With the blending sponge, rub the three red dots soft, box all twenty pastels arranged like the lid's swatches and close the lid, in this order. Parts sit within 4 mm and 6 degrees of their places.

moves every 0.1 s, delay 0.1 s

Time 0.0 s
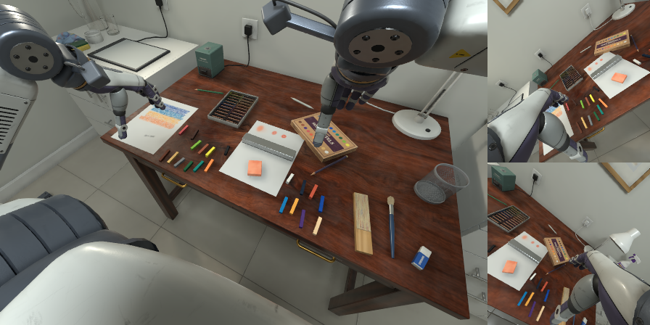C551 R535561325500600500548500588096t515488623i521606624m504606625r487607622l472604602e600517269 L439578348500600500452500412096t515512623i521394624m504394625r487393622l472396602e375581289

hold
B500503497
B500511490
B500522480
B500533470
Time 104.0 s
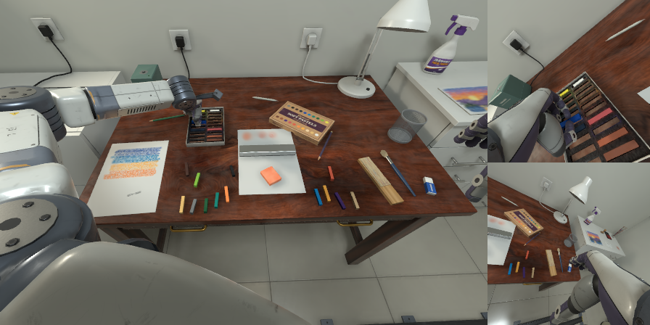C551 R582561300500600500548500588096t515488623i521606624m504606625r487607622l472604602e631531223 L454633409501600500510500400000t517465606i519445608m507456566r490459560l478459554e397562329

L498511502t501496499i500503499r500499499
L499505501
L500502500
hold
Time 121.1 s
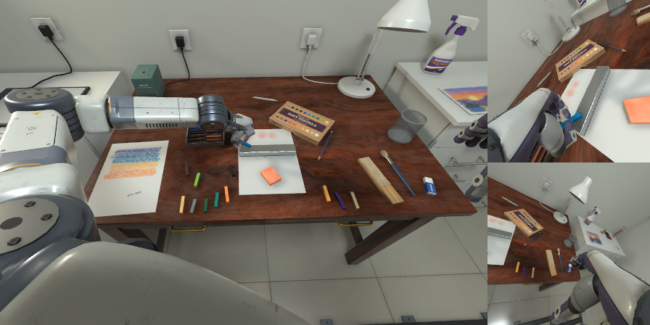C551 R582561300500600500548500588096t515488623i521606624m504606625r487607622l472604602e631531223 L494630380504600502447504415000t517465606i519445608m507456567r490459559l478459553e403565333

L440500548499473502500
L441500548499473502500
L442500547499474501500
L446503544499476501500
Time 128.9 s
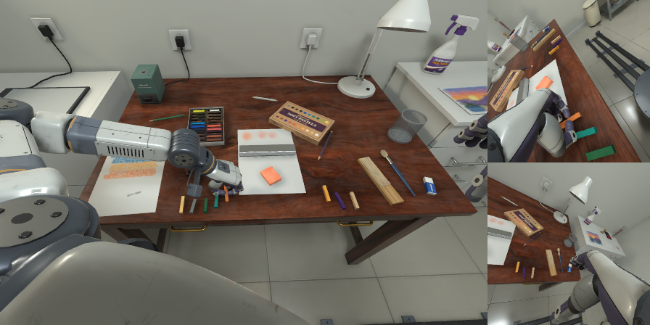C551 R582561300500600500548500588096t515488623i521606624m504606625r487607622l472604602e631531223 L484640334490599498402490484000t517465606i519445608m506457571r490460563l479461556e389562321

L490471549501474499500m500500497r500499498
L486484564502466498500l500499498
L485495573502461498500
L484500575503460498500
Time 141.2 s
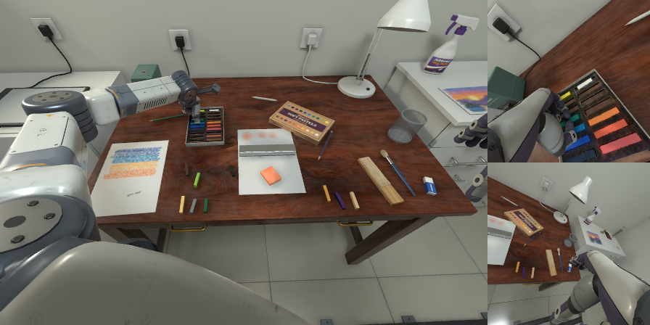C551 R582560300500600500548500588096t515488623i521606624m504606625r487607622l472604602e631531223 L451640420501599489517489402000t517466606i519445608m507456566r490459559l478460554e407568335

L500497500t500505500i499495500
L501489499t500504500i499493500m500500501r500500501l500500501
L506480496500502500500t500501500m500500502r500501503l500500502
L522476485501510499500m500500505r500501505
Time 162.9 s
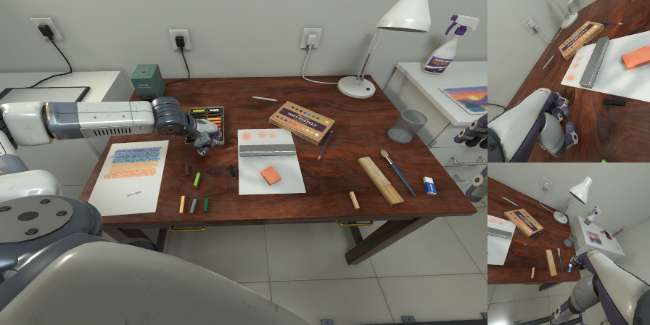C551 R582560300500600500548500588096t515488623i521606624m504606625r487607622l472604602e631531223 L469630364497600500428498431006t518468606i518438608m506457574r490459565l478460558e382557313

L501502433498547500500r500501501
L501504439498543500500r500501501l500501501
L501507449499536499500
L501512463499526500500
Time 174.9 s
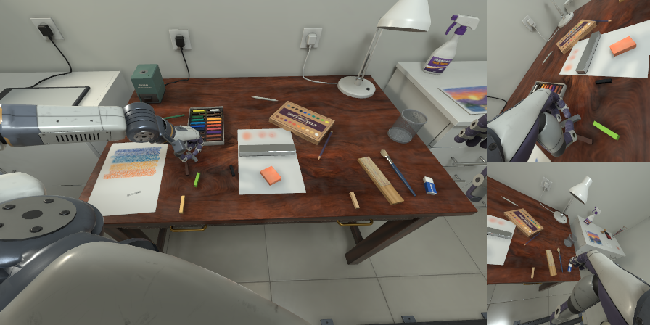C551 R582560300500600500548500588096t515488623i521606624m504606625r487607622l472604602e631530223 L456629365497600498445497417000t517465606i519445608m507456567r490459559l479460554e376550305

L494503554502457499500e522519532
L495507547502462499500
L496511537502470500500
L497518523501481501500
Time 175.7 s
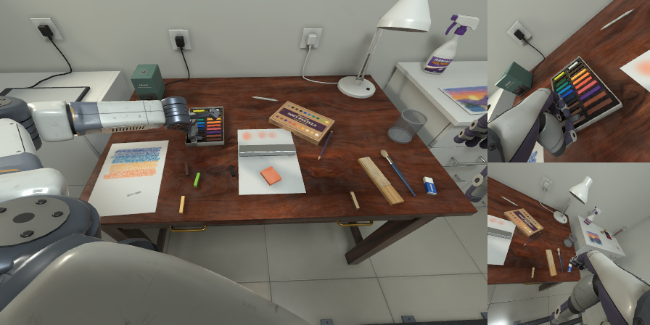C551 R582561300500600500548500588096t515488623i521606624m504606625r487607622l472604602e631531223 L453637390500600500512500401000t517465606i519445608m507456567r490459559l479460554e389562322

hold
hold
L500503500497497500500
L500506501495494500500
L500506502494495499500
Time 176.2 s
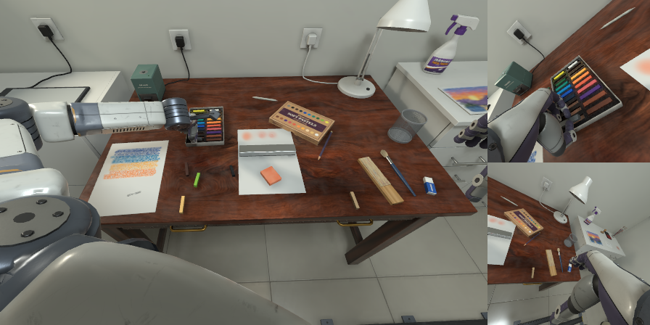C551 R582560300500600500548500588096t515488623i521606624m504606625r487607622l472604602e631531223 L453637390500600499513499401000t517465606i519445608m507456567r490459559l479460554e390563322

L500505502494498499500
L500503500495499500500
L501502498495500500500
L501501500495500500500
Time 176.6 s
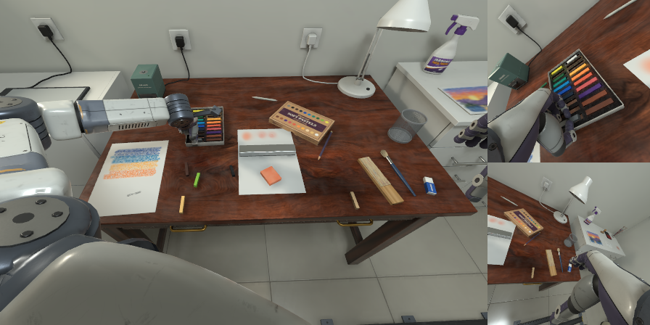C551 R582561300500600500548500588096t515488623i521606624m504606625r487607622l472604602e631531223 L453640391501600491518491402000t517465606i519445608m507456567r490459559l479460554e392564324

L501501502495500499500
L499501502
L497501500498500500500t501497499i500504498l500500499
hold
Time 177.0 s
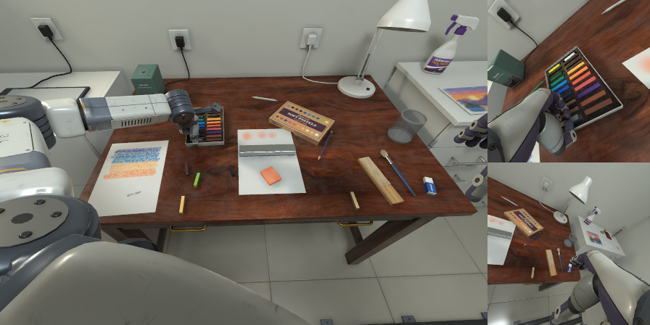C551 R582561300500600500548500588096t515488623i521606624m504606625r487607622l472604602e631531223 L453640391502599485518485403000t517465606i519445608m507456567r490459559l479460554e393564325

L500500500
hold
hold
hold
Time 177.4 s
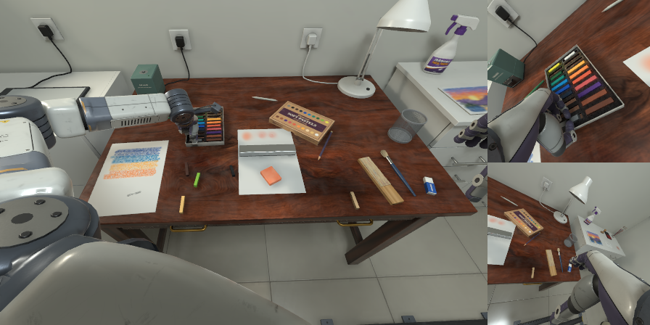C551 R582560300500600500548500588096t515488623i521606624m504606625r487607622l472604602e631531223 L453640391501599484518484403000t517465607i519445608m507456567r490459559l478460553e393564325

L500499500i500502499
Lt500499500i500501500
L500498500t500501500i500499500
L500497500t500504501i500497500
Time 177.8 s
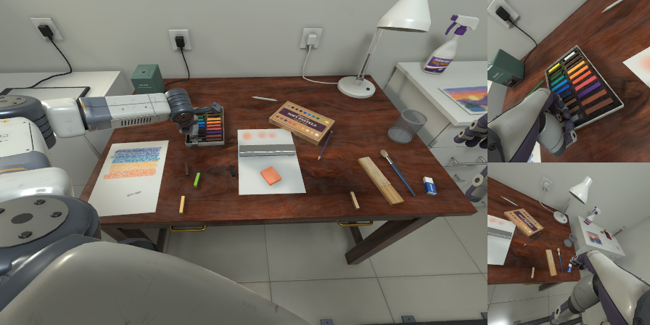C551 R582560300500600500548500588096t515488623i521606624m504606625r487607622l472604602e631531223 L453640391501599484518484403000t517465607i519445608m507456567r490459559l478460553e393564325

L501490499500501500500t500505501i499495500
L504482497501505499500t500502500i499494500m500500502r500500502l500500502
L514477489502518498500t500500499m500501505r500502503
L524479481504531498500m500500506r500502503
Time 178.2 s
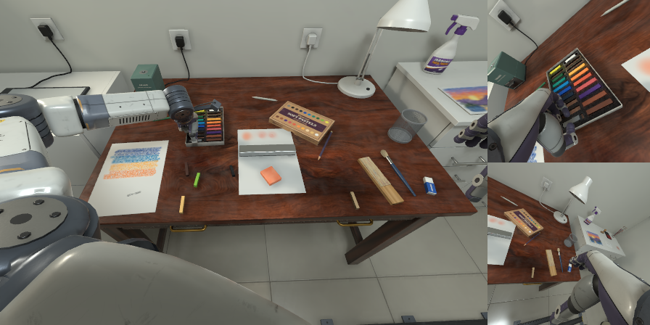C551 R582561300500600500548500588096t515488623i521606624m504606625r487607622l472604602e631531223 L454635390501599485513485402006t517469608i518440608m507456568r490459560l478460554e391562323

L531487476505540497500t500499499m499500505r500502503l500500502
L533494474505543496500r500500502
L533499474504544496500r500500502
L534501474504545496500m500500501r500499503l501501503
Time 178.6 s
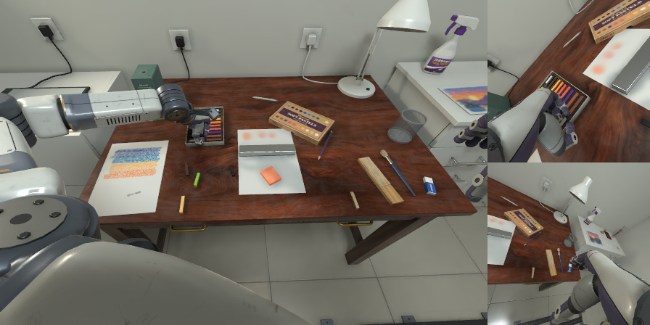C551 R582560300500600500548500588096t515488623i521606624m504606625r487607622l472604602e631531223 L464630382498600491466491406006t517468607i518438608m506456573r490461563l478460556e388560321

L533502474504544496500e503500503
L532503475505542496500e506501506
L529505478504537496500e507504507
L525508481503532496500e510507509
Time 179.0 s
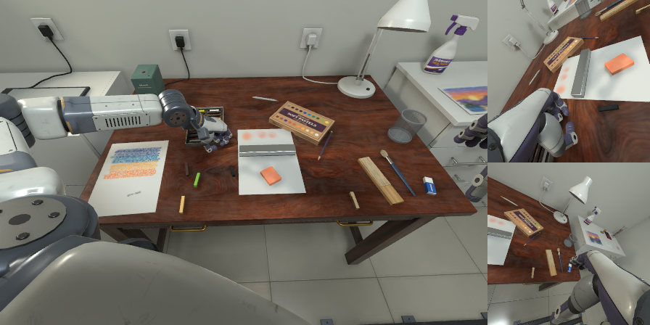C551 R582561300500600500548500588096t515488623i521606624m504606625r487607622l472604602e631531223 L477631372499600498418498442006t517468606i518438608m506457574r491460566l479461559e388560321

L517512487502523497500e509506508
L511514492502515498500
L505511496501508499500
L501507498
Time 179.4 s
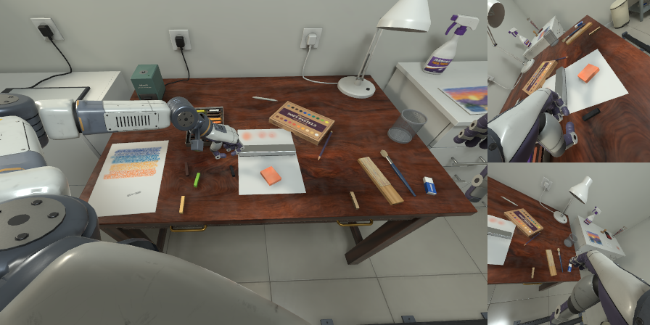C551 R582561300500600500548500588096t515488623i521606624m504606625r487607622l472604602e631531223 L485635366503600501404503473006t517468606i518438608m506457574r491460566l479461559e392563324

hold
L500501500
hold
hold
L502503492500499500500
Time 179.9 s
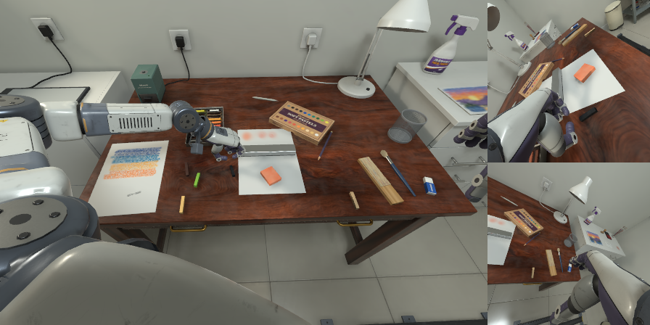C551 R582561300500600500548500588096t515488623i521606624m504606625r487607622l472604602e631531223 L486637366503600501403504476006t517468606i518438608m506457574r491460566l479461559e392563324

L504507484500498500500
L505511480
L505512481
L504511486
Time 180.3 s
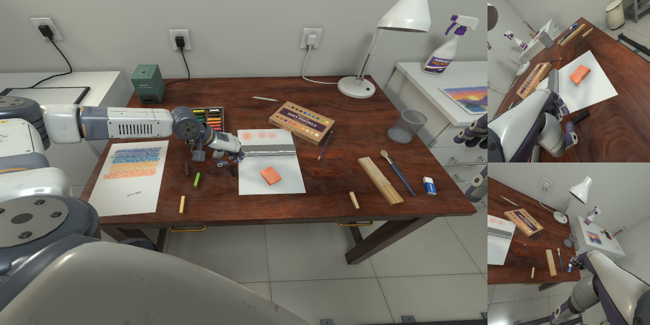C551 R582561300500600500548500588096t515488623i521606624m504606625r487607622l472604602e631531223 L487639361503600501403504474006t517468606i518438608m506457574r491460566l479461559e392564324

L502509492
hold
hold
hold
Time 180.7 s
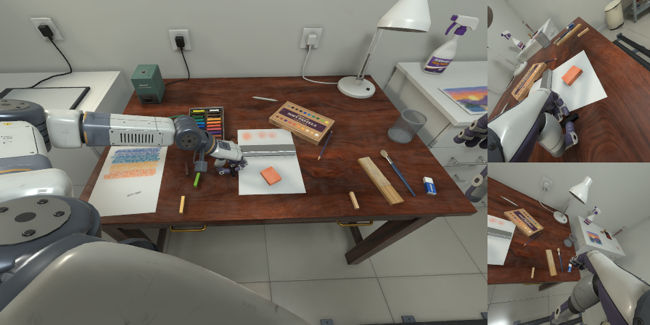C551 R582561300500600500548500588096t515488623i521606624m504606625r487607622l472604602e631531223 L488643357503600501403504474006t517468606i518438608m506457574r491460566l479461559e392565324

Lt500495500i501505500
hold
Li500505500
Li500505500
Lt500503500i500501500
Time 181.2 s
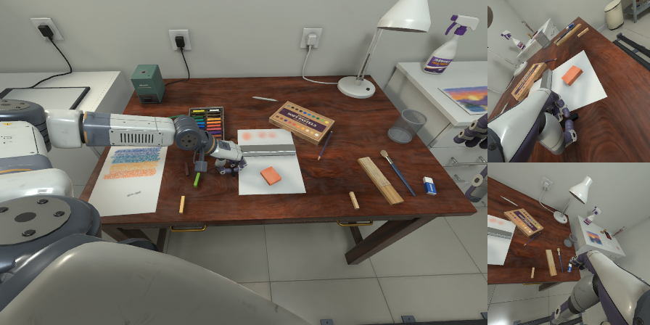C551 R582561300500600500548500588096t515488623i521606624m504606625r487607622l472604602e631531223 L488643357503600501403504474000t517464607i518443608m506456574r491460566l479461559e392565324

Lt501501499i501503498m500500499r500500499l500500499
L500499500t501499498m500500497r500500497l500500497
L500491500t500497498i500504498
L498480502500498500500i500503499m500500497r500500497
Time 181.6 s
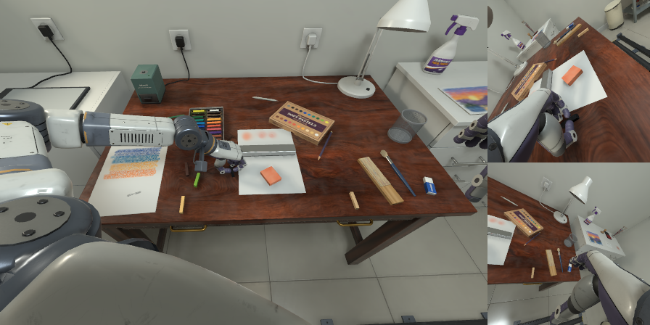C551 R582561300500600500548500588096t515488623i521606624m504606625r487607622l472604602e631531223 L488643357503600501403504474000t518465606i519445607m506456573r491460565l479461558e392565324

L489470512500487500500m500500497r500500497l500499498
L478468523499475501500m500500497l500499498
L468476534499464501500m500500497r499499498l500499498
L464490539499458501500m500500497r499499498
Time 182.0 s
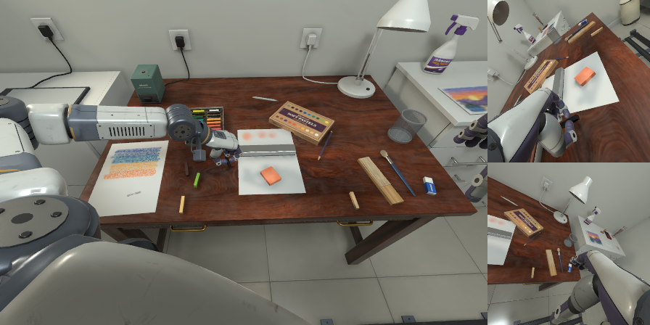C551 R582561300500600500548500588096t515488623i521606624m504606625r487607622l472604602e631531223 L484632361503600501409503458000t517465606i519445608m506456569r491460561l479460555e388561321

L461498543499455501500
L462500543499455500500
L462500542499455500500
L464502540499457501500
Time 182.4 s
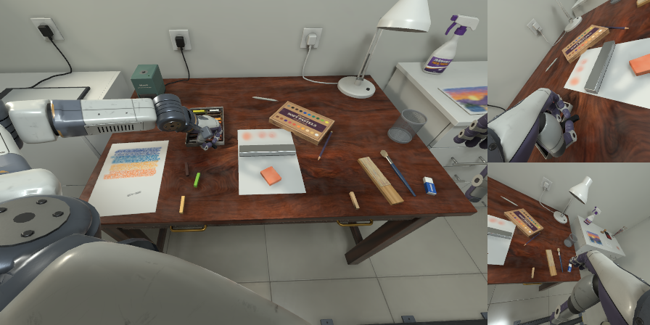C551 R582561300500600500548500588096t515488623i521606624m504606625r487607622l472604602e631531223 L469629378501600501448501414000t517465606i519445608m506456566r490459560l478459554e385559318

L467506537499461501500
L472511531500467501500e513507513
L481516521500477501500
L490518512500487501500
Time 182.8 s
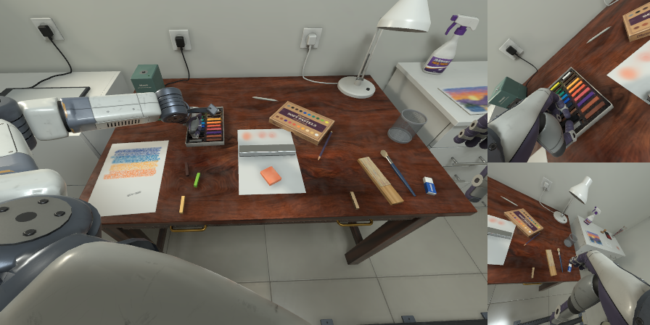C551 R582561300500600500548500588096t515488623i521606624m504606625r487607622l472604602e631531223 L455631392501600500500500400000t517465606i519445608m506456566r490459560l478459554e388562321

L496515504
L499508501
L500503500
hold
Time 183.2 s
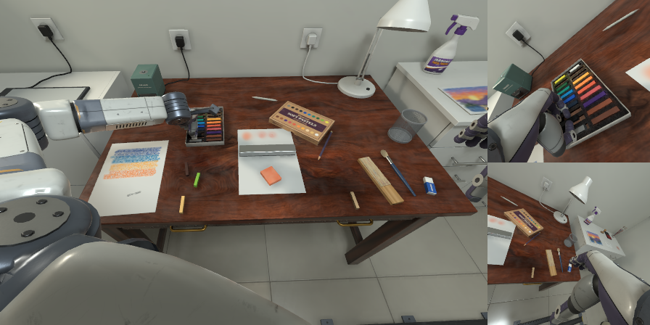C551 R582560300500600500548500588096t515488623i521606624m504606625r487607622l472604602e631531223 L453637395500600500511500401000t517465606i519445608m506456566r490459560l478459554e391564323

hold
hold
L501504500501502500500
L502507501502505500500
L502508501
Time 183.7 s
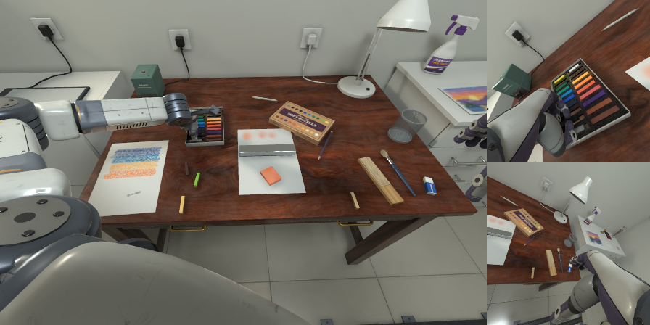C551 R582560300500600500548500588096t515488623i521606624m504606625r487607622l472604602e631531223 L453637395500600501510501401000t517465606i519445608m506456566r490459560l478459554e391564323

L501505502
L501503500
L501502498
L501502499
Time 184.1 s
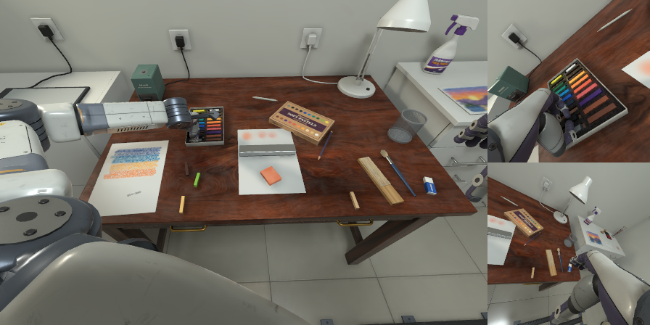C551 R582560300500600500548500588096t515488623i521606624m504606625r487607622l472604602e631531223 L453640396500600502507502400000t517465606i519445608m506456566r490459560l478459554e391565323

L500502501
L499501501
L498501500
hold
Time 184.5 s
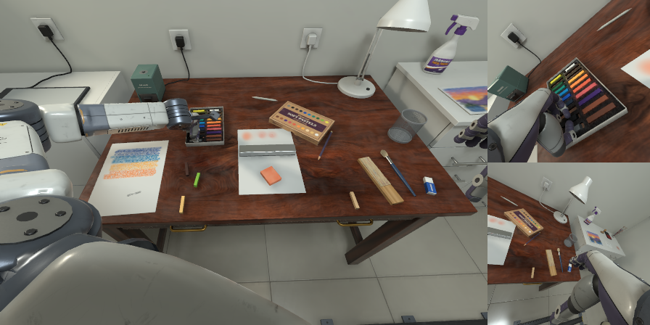C551 R582560300500600500548500588096t515488623i521606624m504606625r487607622l472604602e631531223 L453640396500600502507502400000t517465606i519445608m506456566r490459560l478459554e391565323

L500500500
hold
L501500500
hold
hold
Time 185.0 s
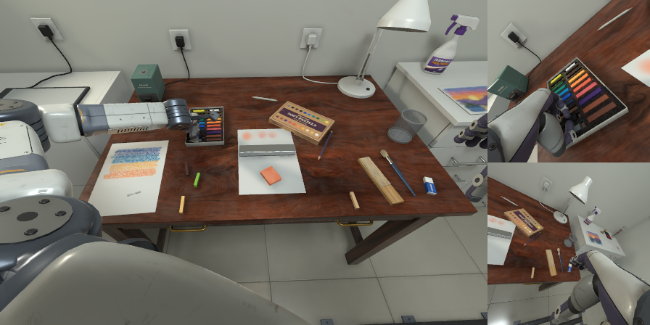C551 R582560300500600500548500588096t515488623i521606624m504606625r487607622l472604602e631531223 L453640396500600502507502400000t517465606i519445608m506456566r490459560l478459554e391565323

hold
L500499500t500499500i500502499
Lt501500500i500501500
L500498500t500502500i500498500
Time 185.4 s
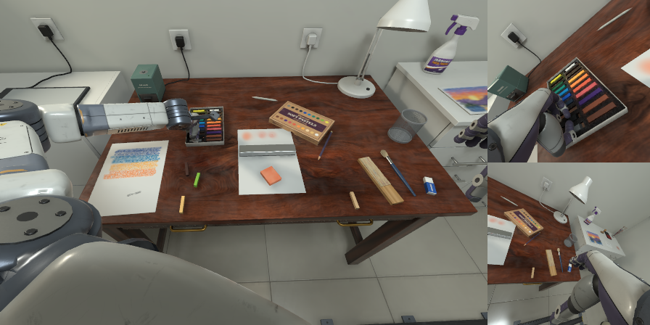C551 R582560300500600500548500588096t515488623i521606624m504606625r487607622l472604602e631531223 L453640396500600502507502400000t517465606i519445608m506456566r490459560l478459554e391565323

L500497500t500505501i499495500
L500490499500501500500t499503500i499494500m500500501r500500501l500500501
L499483497500504500500t500501500m500501503r500500502l500500502
L497478489500516500500m500500506r500501503l500500503
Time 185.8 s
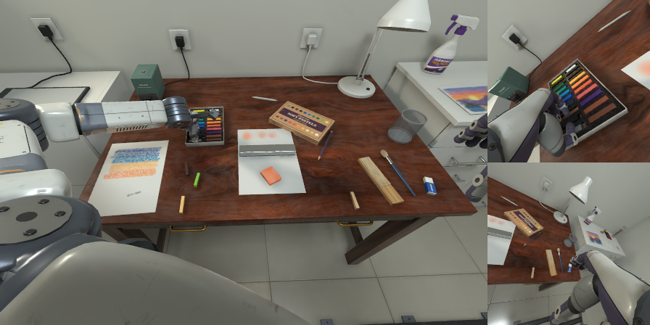C551 R582560300500600500548500588096t515488623i521606624m504606625r487607622l472604602e631531223 L453638395500600502506502400006t517469607i518440608m506456566r490459560l478459554e391564323

L495479480501529500500i500499500m500500506r500501503l500500502
L494485473501538500500t500499500r500500502l500500502
L494493472500541500500m500500502r500500502
L495498474500538499500m500500502r500500502
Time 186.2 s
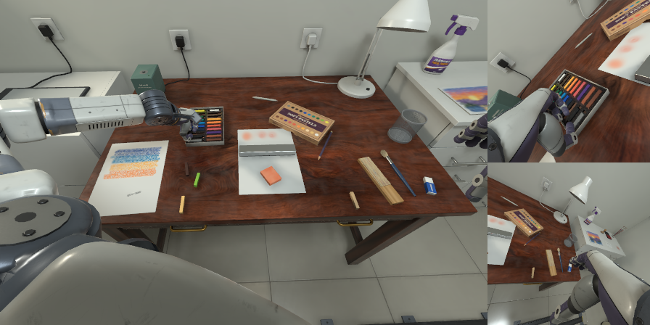C551 R582560300500600500548500588096t515488623i521606624m504606625r487607622l472604602e631531223 L452631387500600503466503406006t517468606i518438608m506457573r490460564l478460557e383557315

L495500477500534499500r500500502l501500501
L495501479500532499500
L495502479500531499500l500501501
L495503479500531500500l500501501
